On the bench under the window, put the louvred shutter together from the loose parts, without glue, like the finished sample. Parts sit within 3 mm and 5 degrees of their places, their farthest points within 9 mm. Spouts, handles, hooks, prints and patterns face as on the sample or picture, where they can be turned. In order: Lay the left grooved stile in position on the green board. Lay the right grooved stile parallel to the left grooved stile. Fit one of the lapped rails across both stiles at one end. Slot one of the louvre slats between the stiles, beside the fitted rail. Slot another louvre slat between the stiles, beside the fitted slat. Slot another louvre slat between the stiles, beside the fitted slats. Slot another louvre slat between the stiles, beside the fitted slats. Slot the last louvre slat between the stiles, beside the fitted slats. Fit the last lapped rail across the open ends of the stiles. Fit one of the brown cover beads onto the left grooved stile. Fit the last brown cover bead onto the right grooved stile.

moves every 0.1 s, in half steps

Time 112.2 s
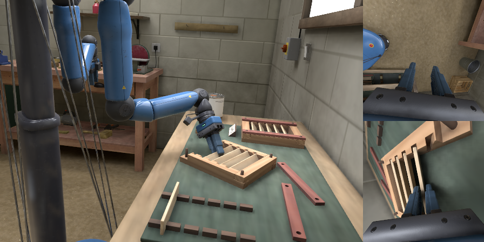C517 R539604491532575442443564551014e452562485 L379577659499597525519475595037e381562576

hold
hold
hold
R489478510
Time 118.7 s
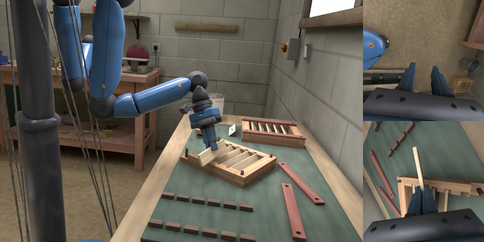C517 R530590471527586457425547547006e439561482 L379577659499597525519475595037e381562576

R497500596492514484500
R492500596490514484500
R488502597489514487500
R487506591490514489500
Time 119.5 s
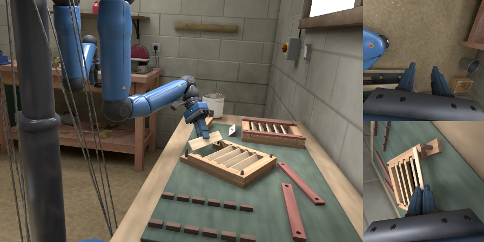C517 R527594502532575442443564551006e450562483 L379577660499597525519475595037e381562576

hold
hold
hold
hold
R502502499
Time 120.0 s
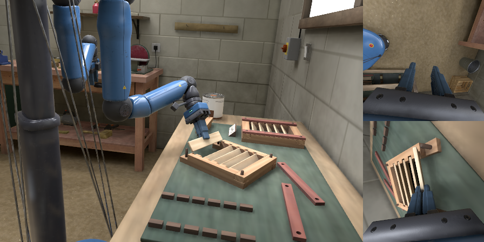C517 R527594502532575442443564552006e450562483 L379577659499597525519475595037e381562576

R506508494
R509514490
R509516490
R511518490
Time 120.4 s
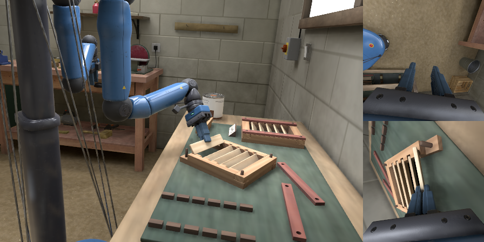C517 R529597501532575442443564552006e450562483 L379577659499597525519475595037e381562576

R511518490
R511518490
R511516490
R509516490
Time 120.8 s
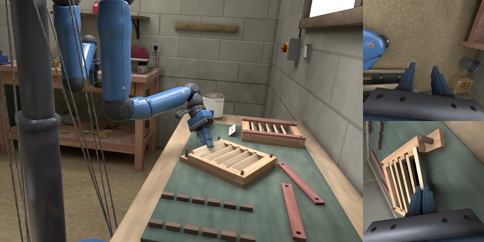C517 R532601499532575442443564552006e450562483 L379577660499597525519475595037e381562576

R509516490
R509514490
hold
R502502499
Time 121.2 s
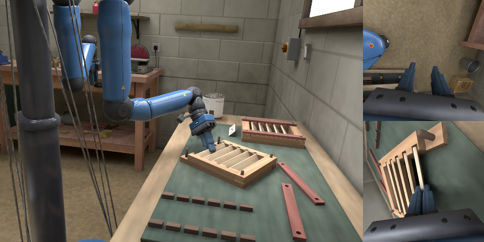C517 R533604497532575442443564552006e450562483 L379577659499597525519475595037e381562576

hold
hold
R502502499500498500510
R500502500500498500507
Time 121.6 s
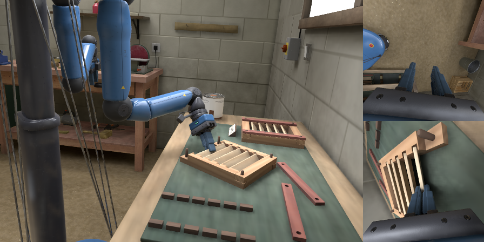C517 R533604497532575442443564551009e450562483 L379577660499597525519475595037e381562576

hold
hold
hold
R500498500
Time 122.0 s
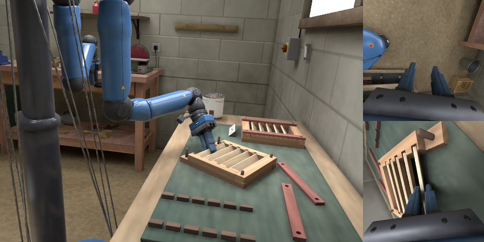C517 R533604497533575442443564551013e450562483 L379577659499597525519475595037e381562576

hold
hold
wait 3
R489480510
R479460524
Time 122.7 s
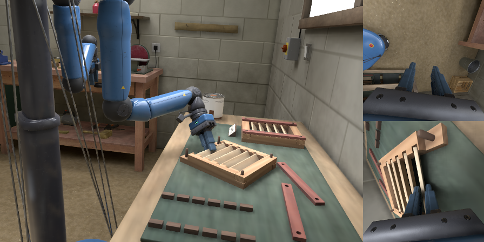C517 R532603498533575442443564551013e450562483 L379577659499597525519475595037e381562576

R486464545508492504500
R500478568518484509500
R505486583523480511500
R507490590525478511537
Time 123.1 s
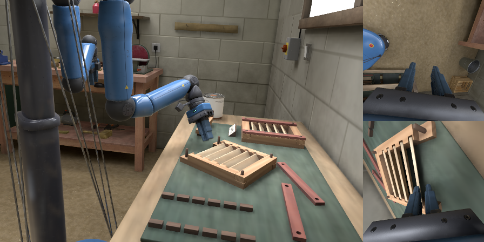C517 R531597512534582454435556551013e453562486 L379577659499597525519475595037e381562576

R507492595525476513500
R505492595526478514500
R504492598526478514500
R504490598526478514500
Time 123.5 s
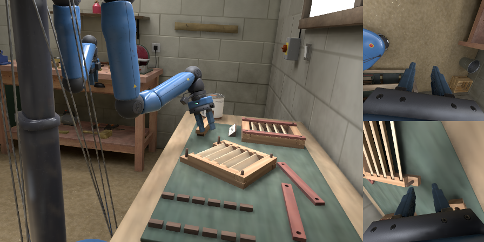C517 R532595533531592477421539548046e459562492 L379577659499597525519475595037e381562576

R504490598527478516500
R504490598527480516500
R504490600527480518500
R504492598527480518500
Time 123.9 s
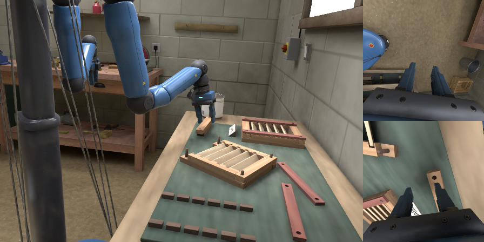C517 R533593556521598501410519540050e467559501 L379577659499597525519475595037e381562576

R501496590525484517500
R500500580520486516500
R500510561515488512500
R501516540511492507500
